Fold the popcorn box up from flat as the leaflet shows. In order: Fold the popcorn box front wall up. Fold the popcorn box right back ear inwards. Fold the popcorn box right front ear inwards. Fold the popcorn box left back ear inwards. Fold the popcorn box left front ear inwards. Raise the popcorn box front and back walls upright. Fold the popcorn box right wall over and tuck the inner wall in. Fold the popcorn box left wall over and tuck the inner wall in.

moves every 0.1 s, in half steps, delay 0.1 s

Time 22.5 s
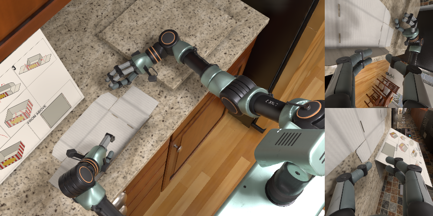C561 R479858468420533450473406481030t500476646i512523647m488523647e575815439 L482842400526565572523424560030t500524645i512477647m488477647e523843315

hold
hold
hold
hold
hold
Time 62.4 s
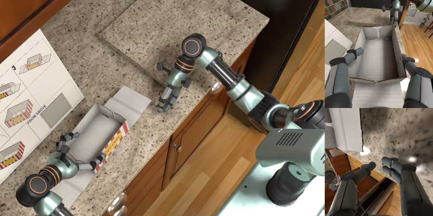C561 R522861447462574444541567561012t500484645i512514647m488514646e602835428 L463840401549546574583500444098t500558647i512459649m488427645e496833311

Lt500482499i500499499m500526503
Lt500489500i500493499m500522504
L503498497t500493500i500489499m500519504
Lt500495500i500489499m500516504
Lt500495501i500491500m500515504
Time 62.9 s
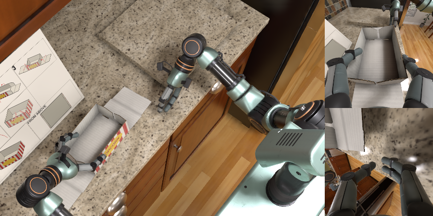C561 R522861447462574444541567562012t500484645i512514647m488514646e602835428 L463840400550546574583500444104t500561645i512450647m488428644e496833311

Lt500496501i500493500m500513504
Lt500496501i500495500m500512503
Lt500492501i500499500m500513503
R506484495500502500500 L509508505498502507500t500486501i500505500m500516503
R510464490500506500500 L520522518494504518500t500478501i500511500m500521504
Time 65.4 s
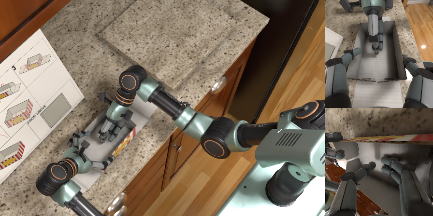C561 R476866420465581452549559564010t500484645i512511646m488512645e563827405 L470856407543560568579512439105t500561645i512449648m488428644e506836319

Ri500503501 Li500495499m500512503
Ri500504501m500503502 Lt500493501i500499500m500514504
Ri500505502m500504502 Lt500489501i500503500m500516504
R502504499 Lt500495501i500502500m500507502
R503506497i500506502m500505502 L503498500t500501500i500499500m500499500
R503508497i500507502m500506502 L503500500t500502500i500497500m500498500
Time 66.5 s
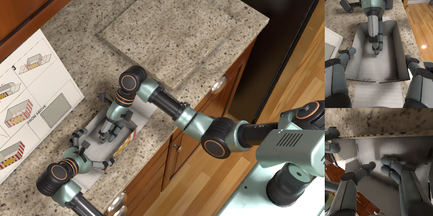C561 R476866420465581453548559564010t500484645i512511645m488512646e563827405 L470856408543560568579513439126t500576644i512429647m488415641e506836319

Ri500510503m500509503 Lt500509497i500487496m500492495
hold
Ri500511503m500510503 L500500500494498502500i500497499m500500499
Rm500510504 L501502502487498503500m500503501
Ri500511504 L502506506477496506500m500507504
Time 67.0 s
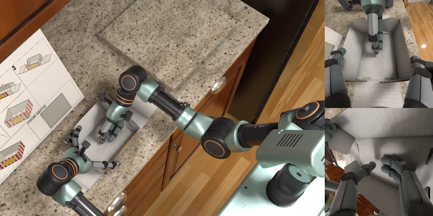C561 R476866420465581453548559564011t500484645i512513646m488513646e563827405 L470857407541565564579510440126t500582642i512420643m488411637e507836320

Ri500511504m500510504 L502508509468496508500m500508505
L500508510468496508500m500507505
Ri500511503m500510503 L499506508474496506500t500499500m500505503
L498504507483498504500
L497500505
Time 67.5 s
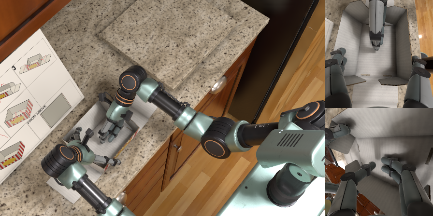C561 R476866420465580452548559564011t500484645i512513646m488513647e563827405 L470859409536580549581500441126t500582642i512420643m488419643e507832330

Rm500511503 L497498503
Ri500512503
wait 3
Rm500511503
Ri500512503
L500500503t500499501
Rm500512503
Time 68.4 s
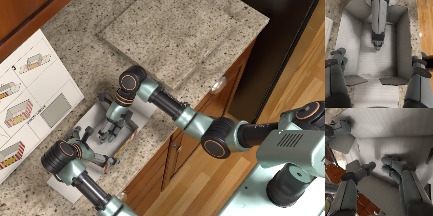C561 R476866420465580452548559564012t500484645i512514647m488513647e563827405 L469859409536580549581500441126t500582642i512420643m488419643e507831331

hold
Ri500512503
Li500499499
Ri500512503 L501496502502500506500t500509493i500491493m500491494
L501490502509500514500t500520484i500482488m500482489
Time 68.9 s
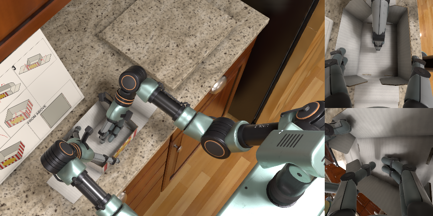C561 R476866420465580452548559564012t500484645i512514647m488514647e563827405 L469859410533580550580503441126t500585639i512416640m488416640e508831331

L501490502513500515500t500521482i500481488m500481488
L501494502511500514500t500513489i500486491
L497496505t500504496m500494495
Ri500512503 L491498508
L486500511m500499499
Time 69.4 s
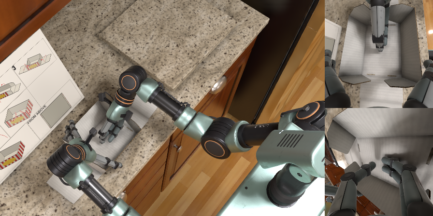C561 R476866420464580452548559564012t500484645i512514647m488514647e563827405 L468857411527579555580514441126t500601626i512399630m488400630e510833329

Rm500512502 L486504511499500498500t500500501
L489506509496500495500
L492510506492500491500t500499501
Rm500511503 L495516504489500486500
L495520504485500481500
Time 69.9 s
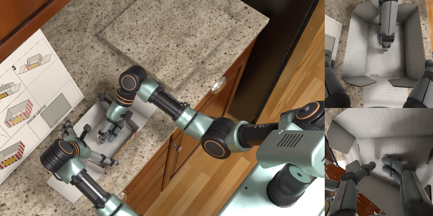C561 R476866420464580453548559564013t500484645i512514647m488515646e563827405 L465860413534580549580502440126t500602626i512399629m488399630e505829332

L497516503487500485500t500499501
L498506501494500492500
hold
L503500500
Li500501501m500501501
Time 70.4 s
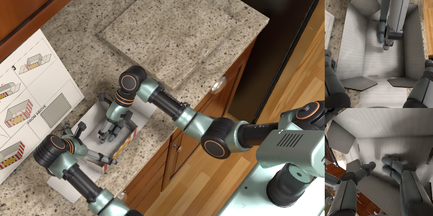C561 R476866420464580452548559564013t500484645i512514646m488515646e563827405 L465862413539580546580495441126t500601626i512399629m488399630e501826334

Rm500510504 L504498499503500503500i500510506m500510506
L505492496506500508500i500513508m500513508
L508488494508500509500i500512508m500506504
L512488493506500508500i500511507m500495497
L512488493i500513508
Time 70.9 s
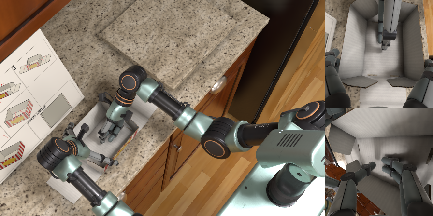C561 R476866420465580452548559564012t500484645i512514647m488514647e563827405 L467860412534580549580503441126t500601627i512413639m488405633e505830332

L511490494501500502500t500500499i500513508
L509494495t500496503i500504501m500504502
L509496495500500500500i500501500
L507498496t500494505i500502500m500507504
L505498496i500504502m500505503
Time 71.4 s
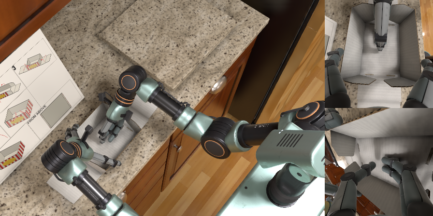C561 R476866420465581452548559564012t500484645i512514646m488514647e563827405 L468858410533580550581504441126t500597630i512417641m488407634e508831331

L503500497t500496503
L502500499497500497500t500496503i500506503m500504502
L503500500i500506503m500504502
Ri500512504 L503502500497500497500t500496503i500507504m500504502
L503502500497502497500t500496503i500508504m500504502
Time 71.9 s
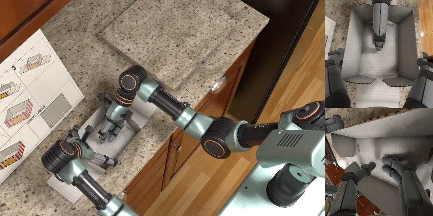C561 R476866420465580452548559564012t500484645i512514647m488514647e563827405 L469858410535580549581501441126t500591634i512420643m488413638e507831331

Lt500495503i500508504m500504502
L500500500499500498500t500494504i500508504m500505503
Lt500494504i500508504m500505503
Lt500494503i500507503m500505503
Lt500492504i500510504m500507504
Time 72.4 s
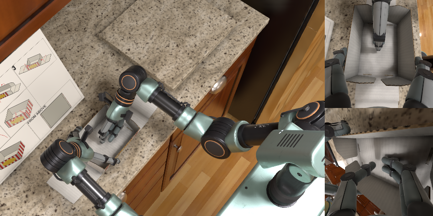C561 R476866420464580453548559564012t500484645i512514647m488514647e563827405 L469858410536580548580500441126t500584639i512427646m488420642e507831331

Ri500512503 Lt500492504i500510504m500507504
Lt500493504i500510503m500507503
Lt500489506i500513503m500511505
Lt500489506i500513502m500511505
Lt500486505i500516500m500513505
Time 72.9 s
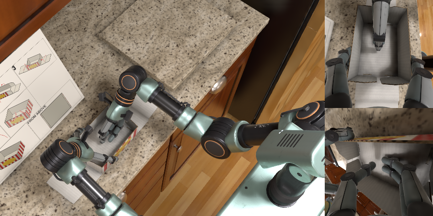C561 R476866420464581452548559564012t500484645i512514647m488514647e563827405 L469858410536580548581500441122t500572645i512435649m488431647e507831331

Lt500485505i500520500m500515504
R503498500m500510502 Lt500485505i500521500m500515503
R504456502500500500500 Lt500484505i500522501m500516503
R506416501498498501500i500510502 L504500499i500523501
R504406499i500497499m500497499 Lt500481505
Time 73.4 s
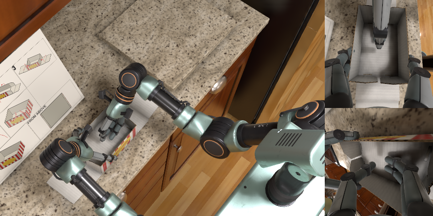C561 R476855421464580452548560564022t500484645i512525650m488523649e562826405 L469858410536580548580500441119t500573646i512438647m488436648e507831331

R515428506498498501500i500491497m500492498 Lt500480505i500523501m500515503
R540448527497500503500i500490497 L504500499i500524501m500516503
R569466549495500504500m500495499
R593480566494500505500t500501500 Li500525501m500518503
R607490567494500505500
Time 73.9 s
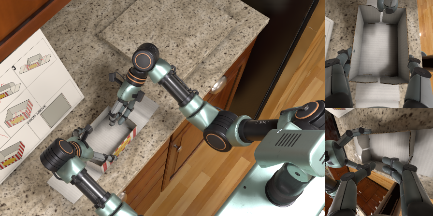C561 R492844432462577450546563562013t500485645i512515647m488515647e570829414 L469858410536580548580500441118t500573645i512438647m488436648e507831332

R607500555495498504500
R605512540494498502500
R602522530
R594528524496500501500 L500496497504500499500
R575530516 L496484493511500494500t500481505m500518503
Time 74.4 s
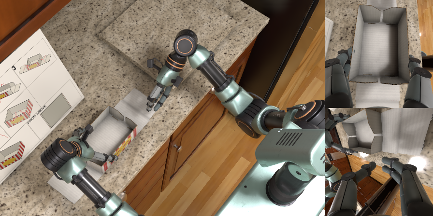C561 R519849442460575447545567560012t500485645i512514646m488515647e598835426 L469858410536579549580500440118t500573645i512438647m488437649e507831331

R551530512 L493470488518498488500
R528528508 L488456482526498481500
R509526505 L484452477529500479500
R503526503 L483454476529500479500m500519503
R500524503 L485458476526500481500
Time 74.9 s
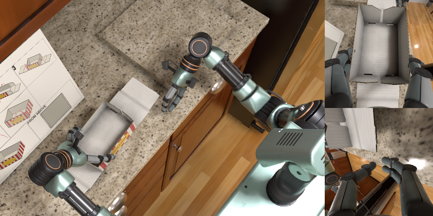C561 R525857445461574446544567560012t500485645i512514646m488515647e607836428 L466846406548559565581500441118t500573645i512439647m488437649e500832321

R498524504 L484458474526500481500
R497522505 L485462476523500484500
R497510503501500502500 L493480485512500490500
L499494496
L502498499
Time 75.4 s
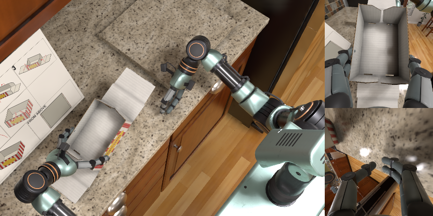C561 R524861446460574446544567560012t500485645i512514646m488515647e606836427 L463840402553546572581500441118t500573645i512439647m488438649e495832314

hold
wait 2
L502498496
hold
hold
R470506527
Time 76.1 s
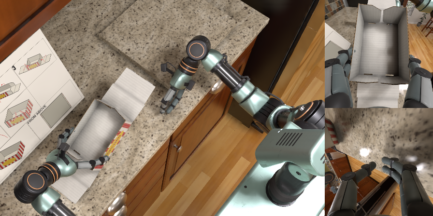C561 R524861446460574446544567560012t500485645i512514646m488515647e606836427 L463840402553546572581500441117t500573645i512439647m488438649e495832314

R436514555
R413512555497500503500
R408506536494500505500 L500500500
R423500504494500505500 L507504502497500503500
R443496477495500504500 L512510505492500506500i500525501
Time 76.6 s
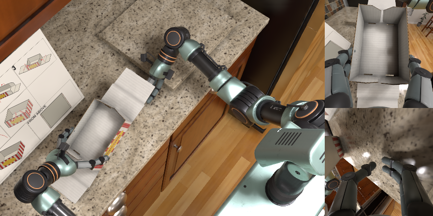C561 R501863455459570442542571557012t500485645i512514646m488515647e583826432 L464841403552548571581500441117t500573645i512439647m488438649e496832314

R468494474498502504500 L516522513486500511500
R486494483 L519534520478500518500
R495494491 L520544525471500521500
R498492494500500500500 L522550526469500523500
R496488493 L520552525469500523500
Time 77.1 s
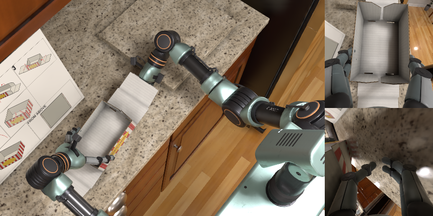C561 R498862452457569442541572556011t500486645i512514646m488515647e580826430 L468853408542571557581500441119t500575644i512439647m488438649e502832324

R494484489t500499500 L518548519471500521500
R492472484t500498500 L513530513481500515500t500480507m500517503
R486458480 L511522507
R484456477 L505516503
R478456474 L504512502i500523502m500515503
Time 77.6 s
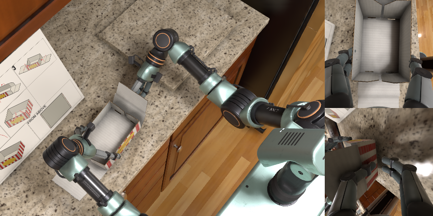C561 R495853447457569442541572556012t500485645i512514646m488515647e578826429 L471857412536580548581499441119t500577644i512441647m488440650e508830333

R479472471t500499501 L504508502501502502500
R480488470 L504506502
R487506477 L504506502
R492516484t500496502
R497516490t500493503
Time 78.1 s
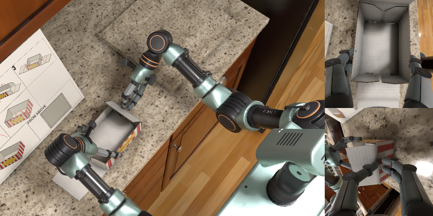C561 R491853442457569442541572556009t500488645i512514646m488515647e575827425 L471858413535581547581499441119t500576644i512441648m488440650e509830334

Rt500493502 L504502499
Rt500494502
Lt500478506
L503502500
hold
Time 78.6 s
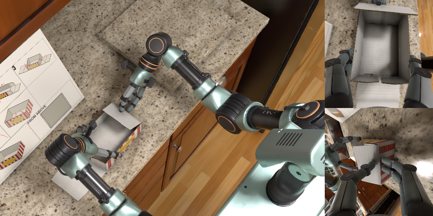C561 R491853442457569442541572556014t500483646i512514646m488515647e576827425 L472858413535581547581499441118t500576645i512441648m488439650e509830334

R500502497
R504508492492502506500t500499500
R507516486486502511500
R510516490485502510500t500501500
R506510495486500509500t500502499
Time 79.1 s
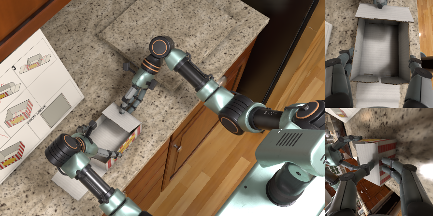C561 R492855441453562438537578550017t500481647i512514646m488515647e579829425 L472858413536581547581499441118t500576644i512441648m488439650e509830334

R504504499t500504499m500499500
R507498502t500505498
R512496508t500506498
R514500514t500506498
R512504511
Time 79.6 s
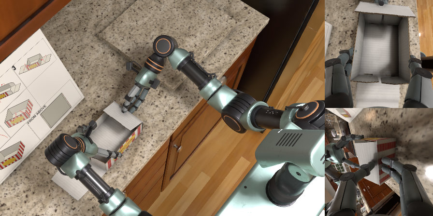C561 R494855443451559435535581547013t500484645i512514646m488514647e581828427 L472858413536581547581499441118t500575644i512441648m488439650e509830334

R505508503t500505499
R502512499
R500518497
R499516496 Li500524501
R499510496
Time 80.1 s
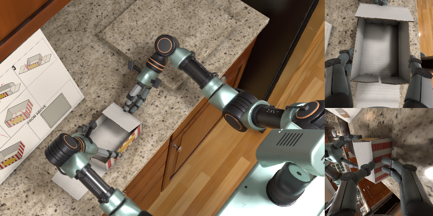C561 R494857444451558435534581547014t500483646i512514646m488514647e581828427 L472858413536581547581498441118t500575645i512441648m488439650e509830334

R497500490505500496500
R493492485508500494500t500506498
R489494480511500491500t500505499
R489498480511500491500
R492502484t500500501
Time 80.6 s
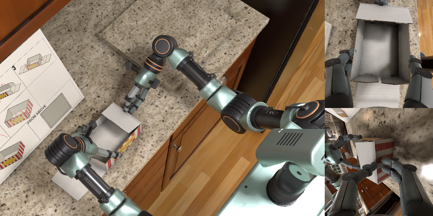C561 R493855442454564439538577552007t500490643i512514646m488514647e579829425 L472858413536581547581498441118t500575644i512441648m488439650e509830334

Rt500498502
Rt500496502
Rt500495503
Rt500494503
R501498494496500501500t500494503
R503490497491502505500t500494502
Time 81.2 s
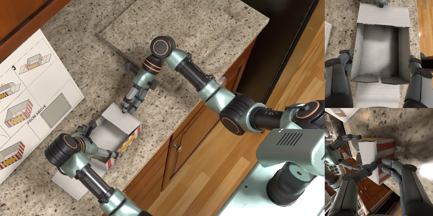C561 R493855441453563438538578550011t500485646i512514646m488514647e579829425 L472858413536581547581499441118t500575644i512441648m488439650e509830334

R503492497492502506500
R500498497494500505500
R504502502495500504500
R508502509
R512504511t500501500
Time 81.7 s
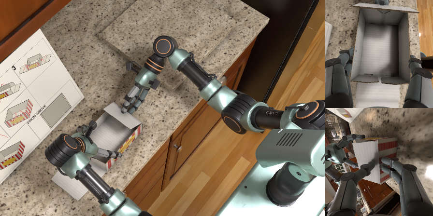C561 R493854442451559436536581547015t500482647i512514646m488514647e581829426 L472858413536581547581499441118t500575644i512441648m488439650e509830334

R512504511
R509504508t500502499
Rt500502499
Rt500503499
hold
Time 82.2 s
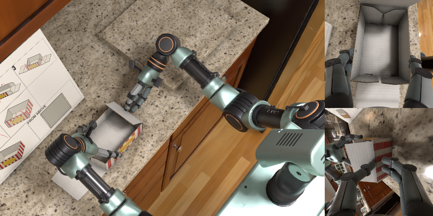C561 R495855444451559436536581547013t500484646i512514646m488514647e582829427 L472858413536581547581499441118t500575644i512441648m488439650e509830334

hold
R499500493492500506500t500497499i500504500m500504499
R497502490485500513500t500495499i500505500m500505499
R497504490485500513500t500494500m500505500
R498504491489500509500t500495500
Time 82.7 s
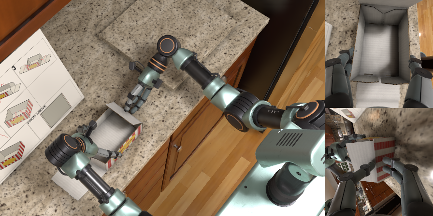C561 R494856442447549431529587539020t500481645i512519646m488518646e583829428 L472858413536581547581499441118t500575644i512441648m488439650e509830334

R499506493
R498506494498500501500
R499504496t500499501
R502500499
R505500503t500500501
